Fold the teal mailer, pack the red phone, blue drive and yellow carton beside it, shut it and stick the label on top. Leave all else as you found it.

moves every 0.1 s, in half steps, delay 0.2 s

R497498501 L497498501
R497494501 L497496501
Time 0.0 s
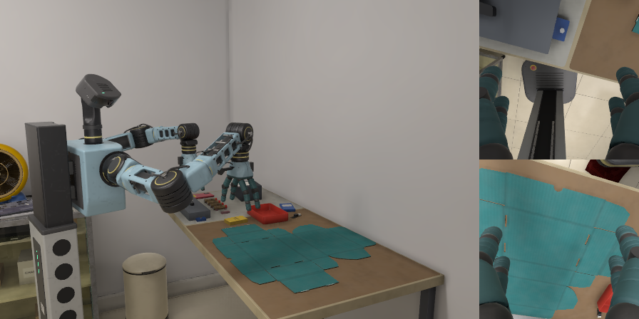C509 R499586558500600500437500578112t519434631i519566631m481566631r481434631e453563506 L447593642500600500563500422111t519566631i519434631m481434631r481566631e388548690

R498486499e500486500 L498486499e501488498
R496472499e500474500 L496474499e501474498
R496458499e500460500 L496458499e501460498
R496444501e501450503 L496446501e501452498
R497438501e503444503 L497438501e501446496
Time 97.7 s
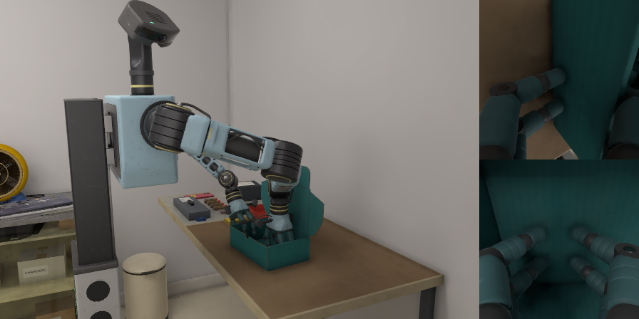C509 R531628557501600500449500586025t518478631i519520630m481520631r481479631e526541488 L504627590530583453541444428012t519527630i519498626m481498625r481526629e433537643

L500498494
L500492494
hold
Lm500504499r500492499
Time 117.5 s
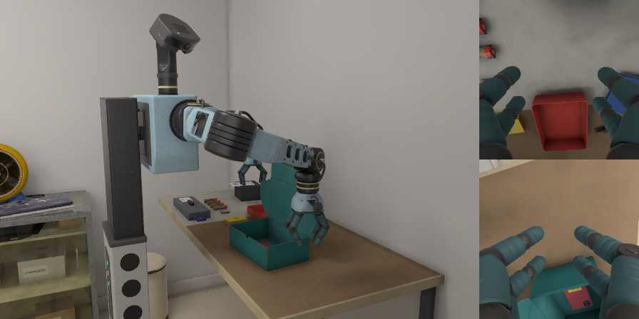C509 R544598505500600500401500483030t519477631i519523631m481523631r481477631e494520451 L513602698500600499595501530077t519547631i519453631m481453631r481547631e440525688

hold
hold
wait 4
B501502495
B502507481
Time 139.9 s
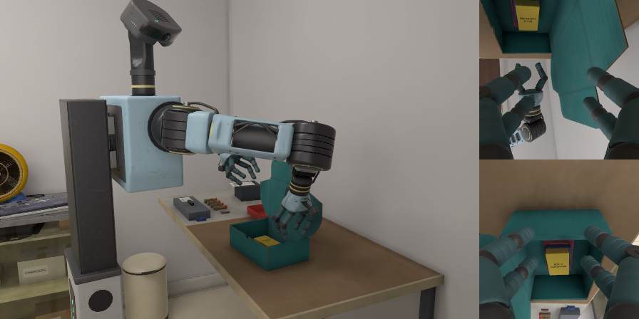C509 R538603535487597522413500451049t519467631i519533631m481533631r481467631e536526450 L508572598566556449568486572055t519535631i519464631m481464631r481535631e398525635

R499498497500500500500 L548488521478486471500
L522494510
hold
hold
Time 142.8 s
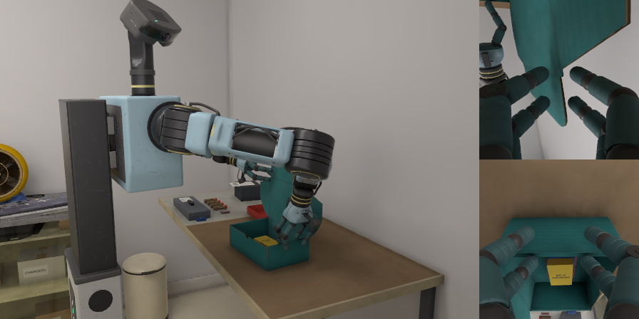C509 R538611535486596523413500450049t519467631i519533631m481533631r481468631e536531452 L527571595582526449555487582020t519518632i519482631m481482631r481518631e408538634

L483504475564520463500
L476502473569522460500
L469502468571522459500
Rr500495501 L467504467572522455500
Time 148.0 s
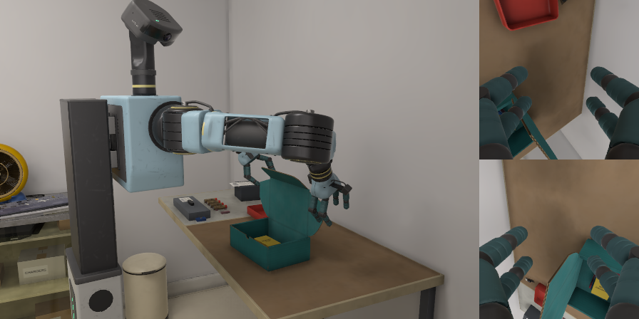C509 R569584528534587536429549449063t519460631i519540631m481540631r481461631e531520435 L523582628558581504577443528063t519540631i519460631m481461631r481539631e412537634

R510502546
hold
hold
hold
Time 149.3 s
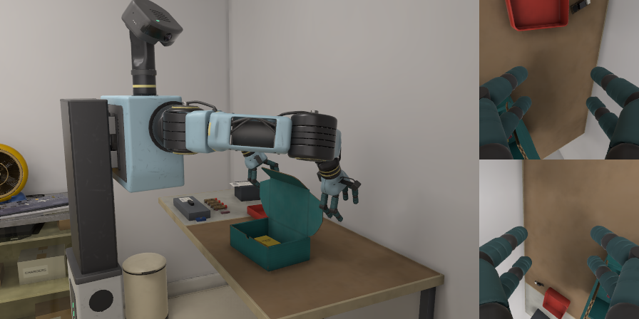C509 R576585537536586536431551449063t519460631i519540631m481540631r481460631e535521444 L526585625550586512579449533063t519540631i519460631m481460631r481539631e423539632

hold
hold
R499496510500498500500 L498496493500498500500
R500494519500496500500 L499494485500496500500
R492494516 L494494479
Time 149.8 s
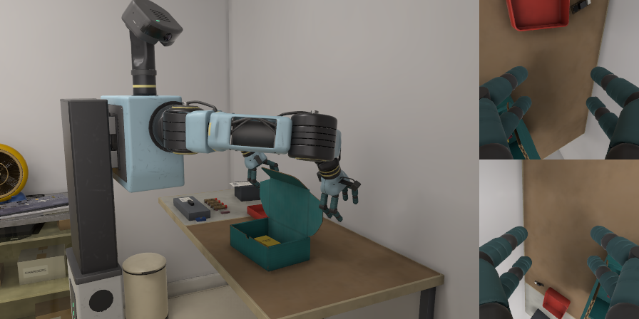C509 R576585537536586536431551449063t519460631i519540631m481540631r481460631e535521445 L526585625550586512579449533063t519540631i519460631m481460631r481539631e423539632

R481494506 L487494477
R468494493 L481494476
R462494487 L477494475
R456496487 L472496471
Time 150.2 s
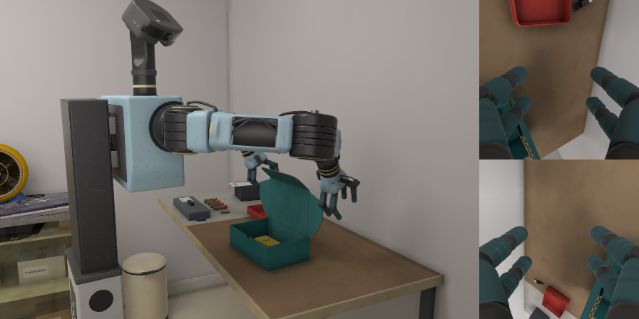C509 R575584539535586537431551448063t519460631i519540631m481540631r481460631e536521446 L525584623550586513579449534063t519540631i519460631m481460631r481539631e423539632

R451498490 L471498467
R447500495 L472500459
R443500500e499494496 L474500451
R444498508 L483498445
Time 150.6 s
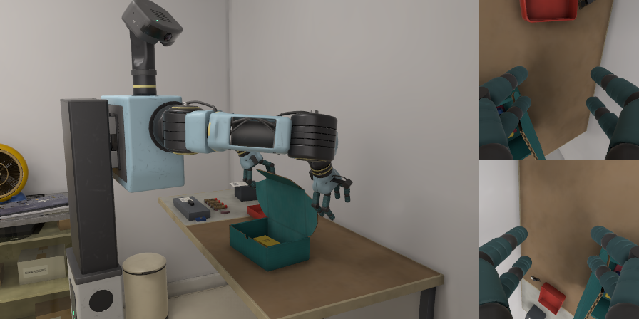C509 R569584537536586537432551447063t519460631i519540631m481541631r481460631e535521443 L521584619550586513579449534063t519540631i519460631m481459631r481539631e420539633

R448498516m500498500 L492500444m500502500
R451502526 L502500444
R457504532501498503500m500498500 L510504446498500499500
R464504536506486506500m500498500 L517504451492514497500m500502500
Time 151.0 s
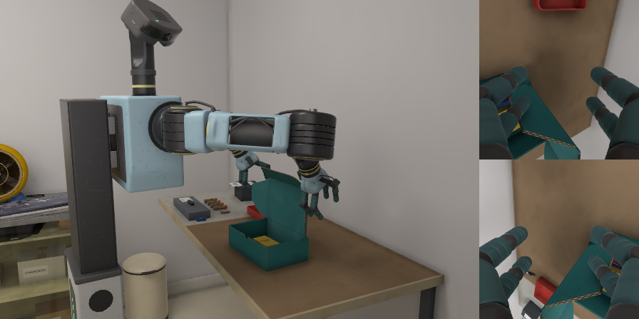C509 R561584538536586537432551447063t519460631i519540631m481541631r481460631e535520443 L517584611550586513579449534063t519540631i519460631m481459631r481539631e419540633

R473504537511472510500 L522504459485528495500
R480504533514464515500 L522504465479536495500m500502500
R483502530513462519500 L521502469476538496500
R487502525513468519500 L519502477478532497500e504496501
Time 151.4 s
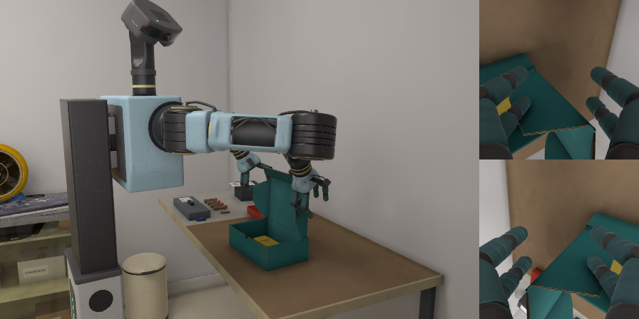C509 R555584544531586541434550444063t519460631i519540631m481540631r481460631e536521446 L519584603551586507581450530063t519540631i519460631m481459631r481539631e422542631

R490500522509476518500 L515500482481524500500
R493500514506486513500 L508500488487514500500
Lm500503500
hold
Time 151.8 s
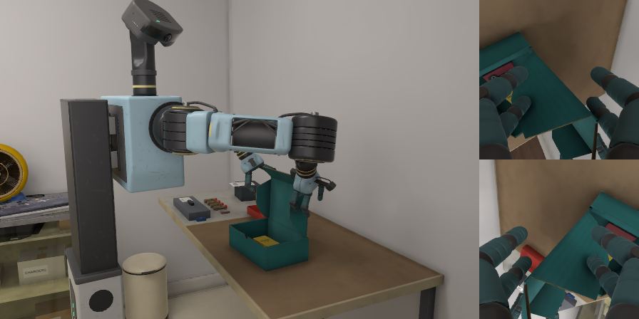C509 R552585549513585551441548435063t519460631i519540631m481540631r481460631e536522446 L523585599551585486585452521063t519540631i519460631m481459631r481540631e422541632

L499498497498500499500
hold
hold
hold
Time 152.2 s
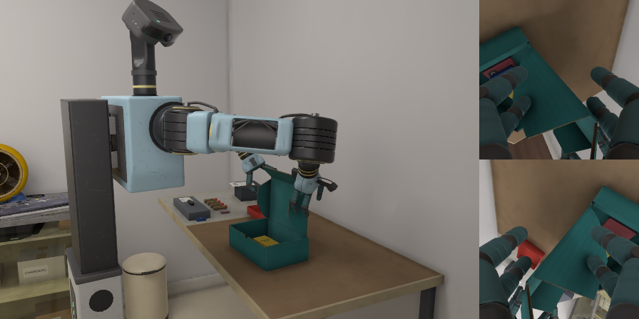C509 R552585550509585552441547434063t519460631i519540631m481540631r481460631e536522446 L523585598550585482586453519063t519540631i519460631m481460631r481540631e423541632

R493502496500504500500t500510500i500495500m500489500r500505500 L493502496500502500500t500490500i500510500m500511500r500495500
R486506493500506500500 L488506492500504500500
R480508489t500505500i500495500m500495500r500505500 L482510490t500495500i500505500m500505500r500495500
R479510487t500503500i500495500m500495500r500505500 L479512488t500497500i500504500m500505500r500501500
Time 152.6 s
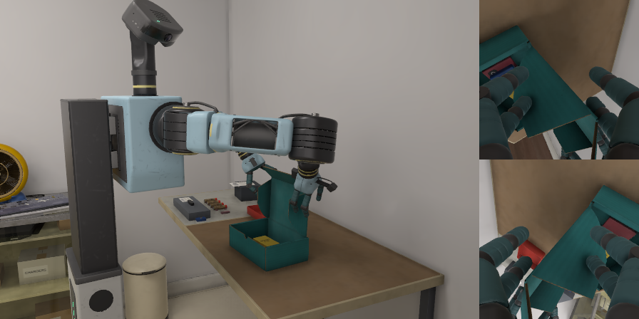C509 R552585549509585552441547434057t519465631i519538631m481537631r481462631e536522446 L523585598550584482586453519055t519535632i519464631m481462631r481539631e423541631

R472516482i500495500m500495500r500505500 L473518487m500505500r500501500
R467522478501500498500i500495500r500505500 L469522485501500498500m500505500
R463524477504500495500t500503499i500497500m500497499r500503500 L465526484504500495500t500497499i500503499r500496500
R463526479506500489500t500506499i500492499m500493499r500508499 L468526483506500489500t500494499i500508499m500506499r500490500
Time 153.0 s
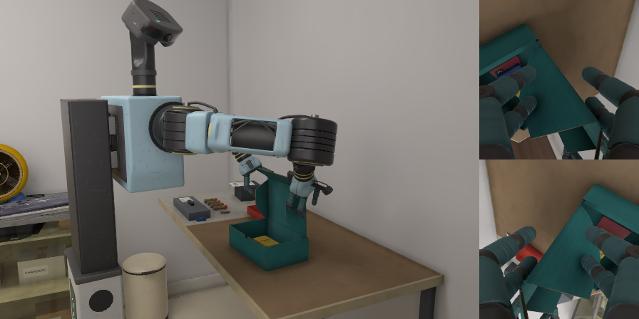C509 R548587547510585552440547435047t519470631i519532631m481532631r481467631e535523445 L520588596550584481586453518045t519531632i519469631m481468631r481538631e420542632

R464526481509500486500t500501500i500499500m500499500r500502500 L470528483509500486500
R466528482510500484500t500498500r500502500 L472528484510500484500i500506499m500506499r500492499
R470530483510500484500r500502500 L474530485510500482500t500504501i500496501m500500501r500496500
R474532485510500484500r500503500 L474532485510500484500m500499501r500496500
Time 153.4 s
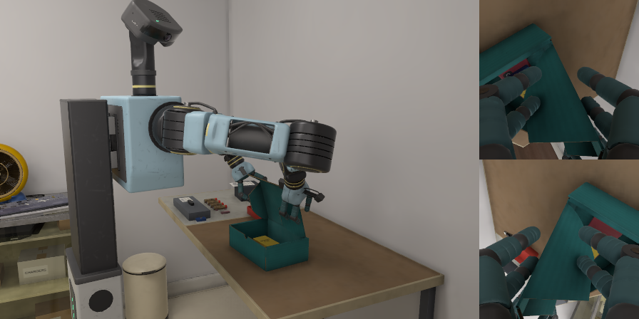C509 R543591544515582555443553437039t519473631i519528631m481528631r481469631e533525440 L515592594555582484583447516033t519525631i519475631m481471631r481532631e415543632

R475534485510500482500m500502500 L475532485510500484500t500504500
R480536485510500482500r500504500 L479534488510500484500i500497500r500496500
R483536482510500482500 L479536493510500482500m500499500
R487534481510500484500 L480534495508500484500
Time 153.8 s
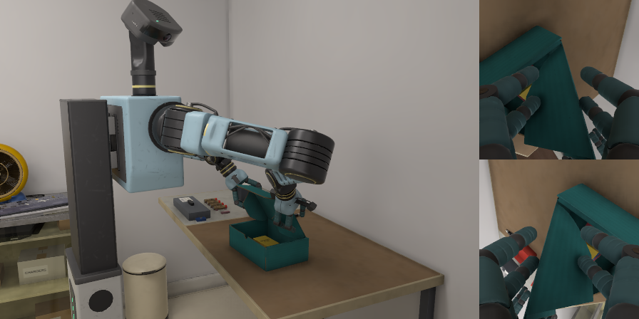C509 R539597542523577559448561440043t519470631i519529631m481530631r481469631e531529437 L511597592562577488578439513041t519529631i519471631m481471631r481531631e409544631

R491524484m500500501r500503500 L486524497506500487500
hold
L496504499
Rm500499500
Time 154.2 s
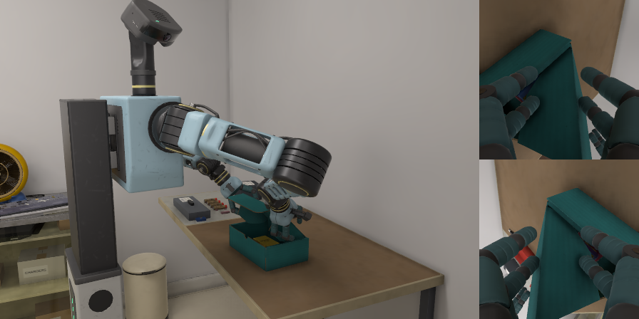C509 R537602539529572563453568443043t519470631i519529631m481531631r481470631e529534434 L508602591569572491573432510042t519529631i519470631m481470631r481530631e404546630

hold
Rr500504499 Lm500501500
L493486508497498509500t500504500i500497500m500497500r500501500
R500500500499498497500 L485458526488492523500m500496500r500502500
R501500498497494497500 L471426530482484540500i500497500
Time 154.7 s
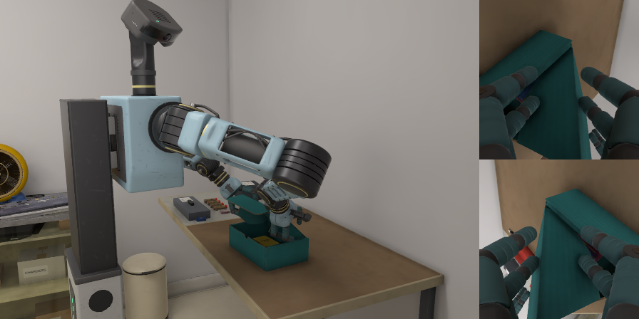C509 R537602539529572563454568443043t519470631i519529631m481530631r481470631e529534433 L508602591569572492572431510043t519529631i519470631m481470631r481530631e404546630

R501500498495492496500m500499499 L457398519479474556500m500498500r500503500
R501500498494492498500 L451388488479466567500m500499500e560462516
R501498498494490498500r500505499 L455390453482462570500m500501500e599480508
R501498498492490497500m500498500 L475408419492464561500e637492496
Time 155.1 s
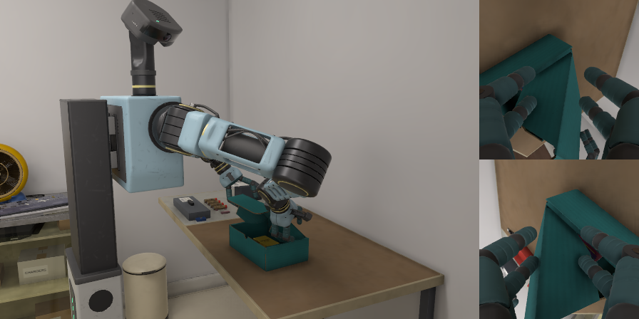C509 R537602539528573563456568441043t519470631i519529631m481530631r481469631e529534433 L504593595556582491582447521049t519533631i519468631m481466631r481531631e405540633

R501498498492490497500r500506499 L501438391507470542500e662510477
R501498498495492496500 L524464373516476527500
R501500498495492496500r500507499 L540484364522480516500
R499500497496492499500 L547498362523484506500e672492417
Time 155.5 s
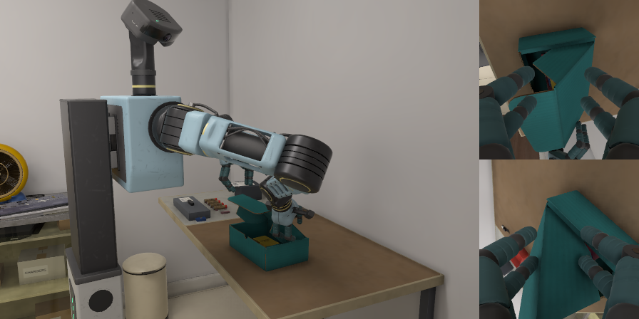C509 R537602539526575561460566436043t519470631i519529631m481530631r481469631e530532434 L499578585527596494589478541049t519533631i519467631m481467631r481533631e423538633

R498500499496494499500 L549510362522488497500e652484408
R498498499496494499500 L548520373521492488500
Rr500508499 L542524390517496481500
R498498499496496501500 L532532418514500477500
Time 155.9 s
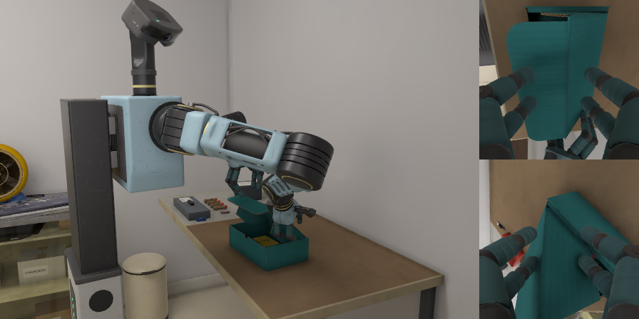C509 R538602539524576561463565433043t519470631i519529631m481530631r481469631e530531435 L506577563520598509585478547049t519533631i519467631m481467631r481533631e451539620

R496500499494498504500e508484509 L516544453510502476500
R496500499494500506500m500498500 L510550482510502478500
R496500501495500509500r500508499 L508550501510500478500
R496502501494500511500m500500501 L512540508512500479500
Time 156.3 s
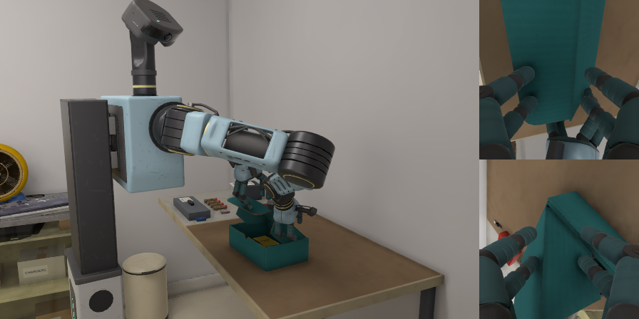C509 R538601538522577559465563431043t519470631i519529631m481529631r481470631e531530435 L512582548530593518582464546049t519533631i519467631m481467631r481533631e464539607

R496502499494500511500m500501500r500506500 L518532510512500477500
R494502498492500510500m500500499 L520524511512500479500
R494504498492500512500m500500499 L517520512511500480500e502494501
R492508497488500517500r500505499 L512522508507500486500e506486500
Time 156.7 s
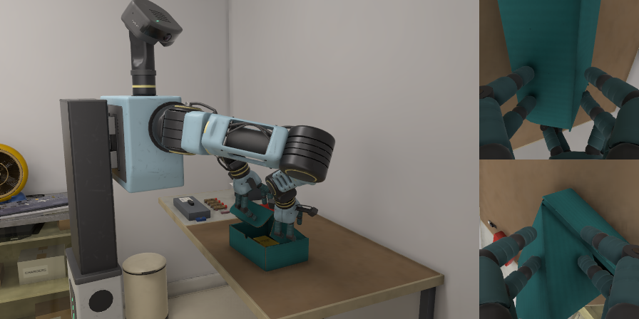C509 R537602538518580557461559429043t519470631i519529631m481529632r481472631e532528437 L514590549542588524577452543050t519533631i519467631m481466631r481533631e463541606

R489510494480502521500 L502528505m500503500e507486498
R486514493475502523500 L497534501502500494500i500502500
R486516493471504524500r500506499 L492538497i500503500m500504499
R487516495468502525500 L491538497m500505499
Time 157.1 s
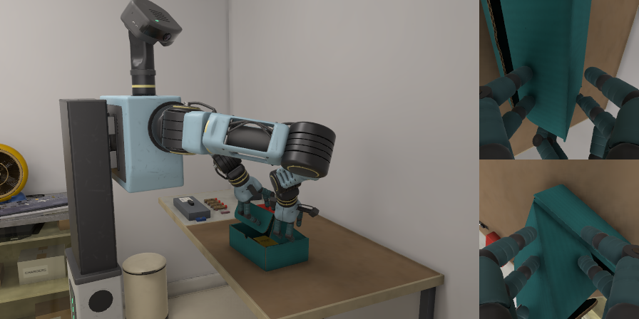C509 R536603538511585552456551426043t519470631i519530631m481529631r481470631e533526439 L517593550549583528572444540052t519533631i519465631m481465631r481533631e464540606

R489516496466502524500 L489536496i500504500
R490514499465502522500 L487526495m500505500
R492512499463502515500 L484512492i500505500m500506500e506496496
R494510500459502509500 L480494491e511478498
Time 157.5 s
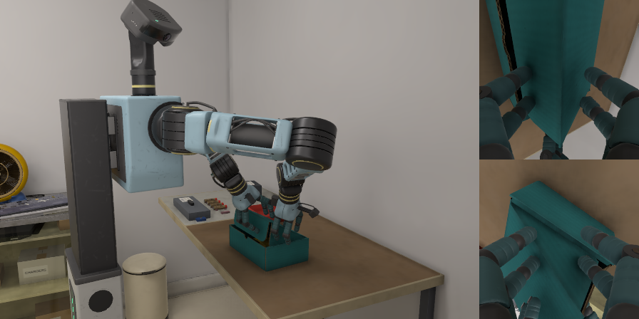C509 R534605536500592538449533421043t519470631i519530631m481529631r481470631e535524445 L515599549550582528571443540052t519533631i519465631m481465631r481533631e464542605

R496510501455502508500 L473482493i500505500e510474501
R496508501451500507500 L468468500i500501500m500501500e503474510
R495506502452498505500r500504500 L464458511i500498500m500498500e495472521
R497504503453496501500r500503500 L462450529m500497500e481472536
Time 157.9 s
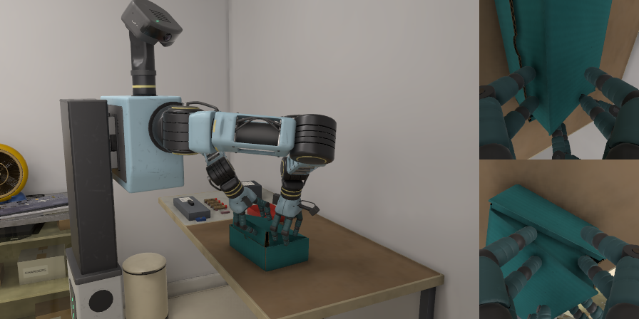C509 R534606536492598518446511417043t519470631i519530631m481529631r481472631e537523455 L513600548550582528571442540048t519533631i519469631m481470631r481533631e465540605

R496502505456496500500 L460444548
R496502505461496497500r500502500 L460448560
R496500505472496495500 L458456566
R497500501483498494500r500501500 L467470554
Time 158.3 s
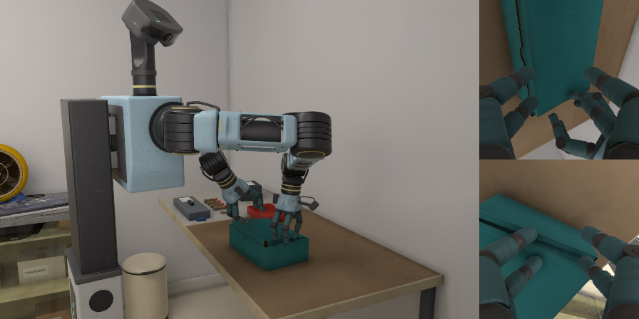C509 R533607536489599493447488416043t519470631i519530631m481529631r481473631e538522470 L507593552550582528571442540049t519533631i519468631m481468631r481533631e463536610

Rr500500501 L478484533
R499502497r500499500 L489494513
Rr500498500
Rr500498500
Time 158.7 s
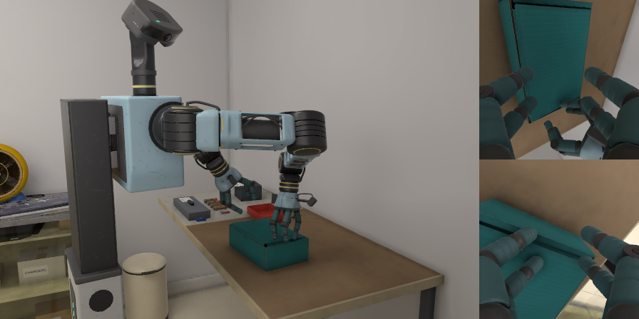C509 R533607536492598481448479417043t519470631i519530631m481529631r481474631e537522477 L502587561551582527571443540050t519533631i519467631m481468631r481533631e455532619

R499502497498500499500r500497501
hold
Rr500496501
R497506497r500496501
R497508497
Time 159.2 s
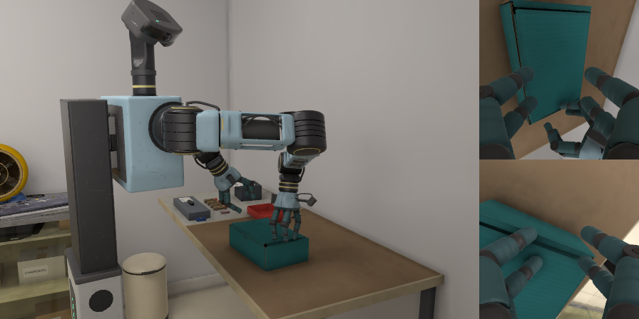C509 R533607536492598480448479418043t519470631i519530631m481529631r481473631e537522477 L501587561550582528571443540050t519533631i519467631m481468631r481533631e455532619

R497512497r500496501
R496514499r500496501
R496516499r500496501
R496514499r500495501
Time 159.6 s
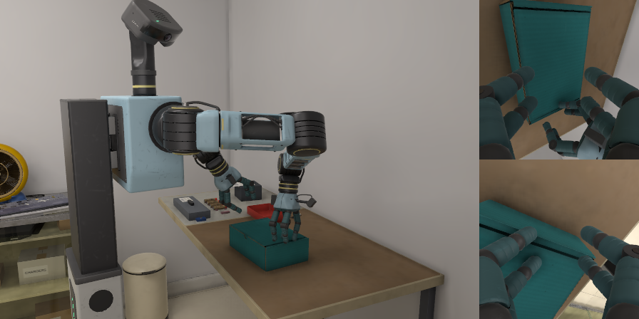C509 R533608536492598480448479418043t519470631i519530631m481529631r481472631e537523477 L501587561550582528571443540050t519533631i519467631m481468631r481533631e455532619

R497512497
R497512497
Rt500500501r500494502
Rr500493502
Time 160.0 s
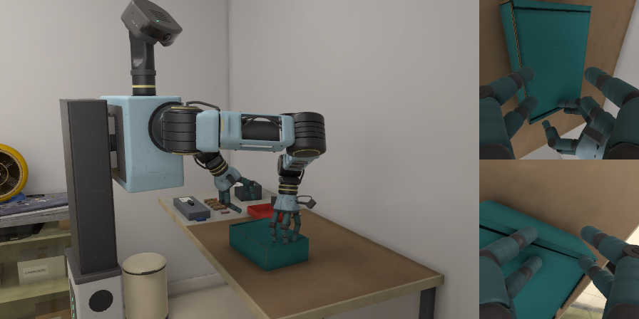C509 R533609536492598481447480418043t519471631i519530631m481529631r481472630e537523477 L501587561550582528571443540050t519533631i519467631m481468631r481533631e455532619

hold
Rr500492502
hold
Rr500491502
Rt500505500i500495500m500491500r500502501 L499498516t500488500i500512500m500512500r500488500
Rr500504500 L495498547501500498500
R499496497m500496500 L492498584503500497500t500489500i500511500m500511500r500489500
R501464498498504499500t500505500i500495500m500496500r500504500 L488496616t500497500i500506499m500506499r500494499
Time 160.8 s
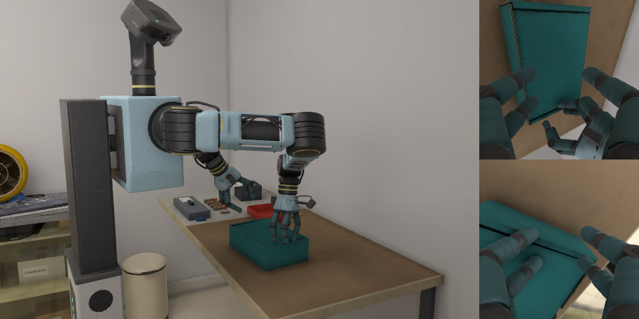C509 R533609536493598481447480417039t519472631i519528631m481526631r481473631e537523477 L501587562550582528571443540040t519528631i519471631m481472631r481529631e455532619

R512440502503518497500t500505500i500495500e505466487 L486494635504500495500t500498500i500503500m500502500r500497500e366460570
R530434510512538489500r500504500 L481494643504500495500t500497500i500505499m500505499r500494499
R545446516520554486500t500502499i500496499m500497499 L482494646504500493500t500500501i500501500m500499500r500499500
R553460518522562484500t500505498i500492498m500491498r500509498 L483496649t500499500m500500501
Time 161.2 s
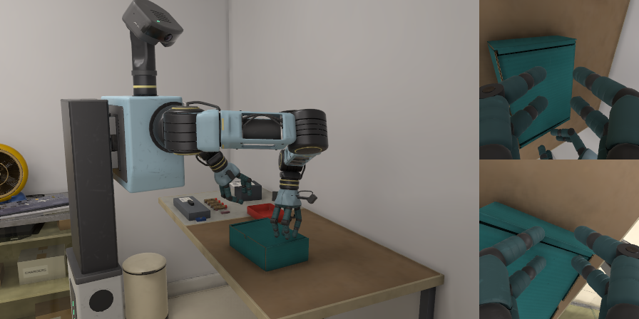C509 R534603537492598482443481420027t519479631i519522631m481521631r481477631e537521476 L500586581552580529570441539025t519521631i519480631m481480631r481520631e439528630

R552470516522558486500t500501500i500498500m500499500r500501500 L484496645504498495500
R542478512517548487500t500504500i500495499m500495499r500504499 L484496638504498495500
R528484510513532492500t500498501i500503501m500504501r500497501 L486496620504500495500i500499500r500501500
R515490505506518494500 L489496595504500495500
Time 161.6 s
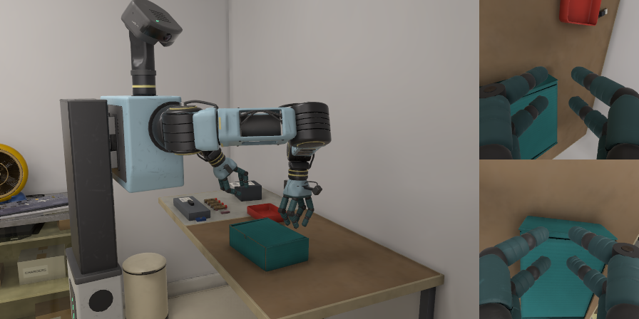C509 R543597540497600496419495442019t519482630i519517630m481516630r481482630e538517470 L498586606554579530568438538022t519520631i519481631m481480631r481519631e414523636

R506496502503508497500 L491496564t500501500
Rm500502501 L495498534
hold
hold
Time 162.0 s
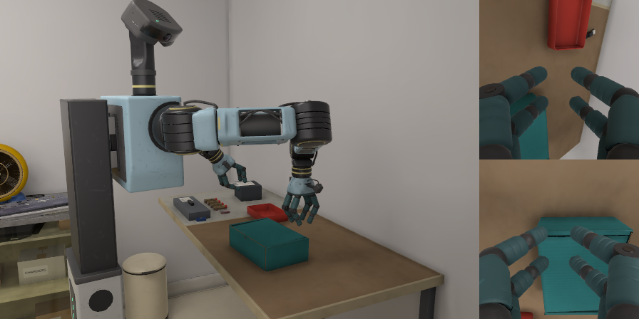C509 R546595541500600500413500451022t519481631i519519631m481519630r481480631e538517469 L497585621556577531567436538023t519520631i519480631m481480632r481520631e400522635

hold
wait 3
L499498496
hold
hold
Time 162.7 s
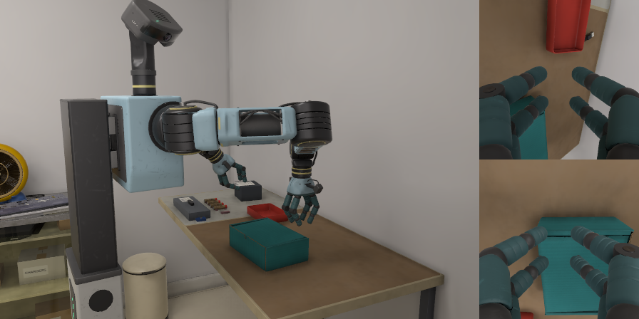C509 R546595541500600500413500451023t519481631i519520631m481520631r481480631e538517469 L497585622556577531567436537024t519520631i519480631m481480632r481520631e399522635

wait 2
L500502494497502501500
L498510480494510504500
L499520460489522509500
L499528434482536511500
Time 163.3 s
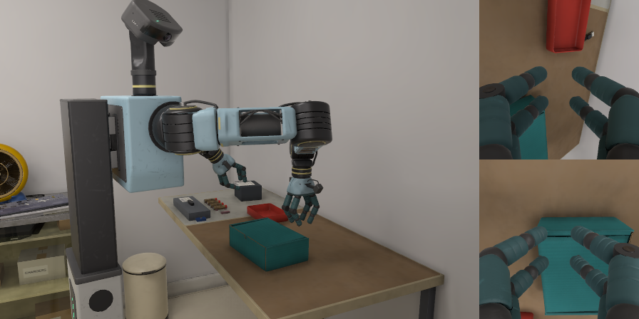C509 R546595541500600500413500451023t519481631i519520631m481520631r481480631e538517469 L497585622556577531567436538024t519520631i519480631m481480632r481520631e399522635

L499532409471550511500
L501528386464560507500e503516499
L505516368457568496500e501522498
L512496360453570482500e499526497
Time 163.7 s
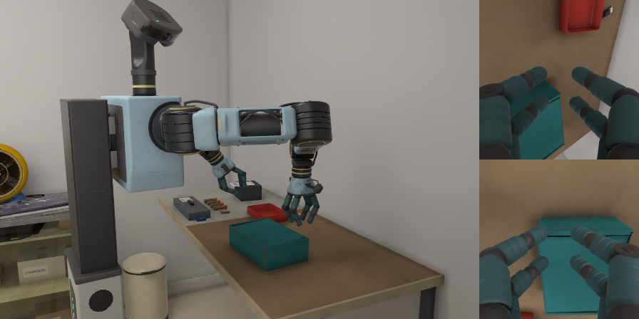C509 R546595541500600500413500451023t519481631i519520631m481520631r481480631e538517469 L497590613555582515576443531024t519520631i519480631m481480632r481520631e400522635

L523470366451566464500e497524497
L536444381450556447500e495528496
L551422412456538432500e496530494
L564410454465514423500e494532494
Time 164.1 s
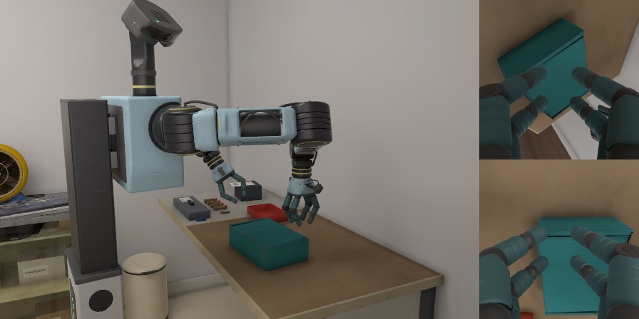C509 R546595541500600500413500451023t519481631i519520631m481520631r481480631e538517468 L498591590557578473582445514024t519520631i519480631m481480632r481520631e400526635

L570410505478490421500e490532492
L570424554492466425500e488532492
L563450595506448439500e488530492
L548480626519434458500e491528490
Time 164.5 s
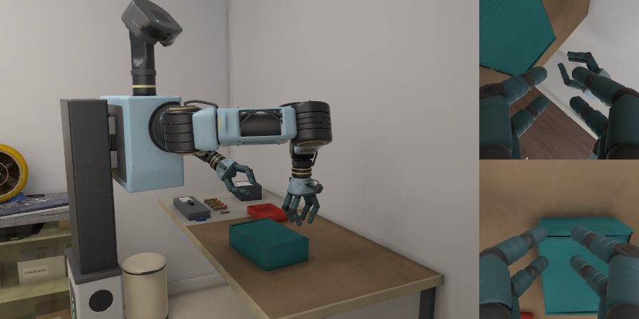C509 R546595541500600500413500451023t519481631i519520631m481520631r481480631e538517469 L508577579575543449558420517024t519520631i519480631m481480632r481520631e399531634

L527514644528426480500e489528490
L505544647534426501500e489526490
L483566638536434519500e486522491
L467574620535444529500e488520492
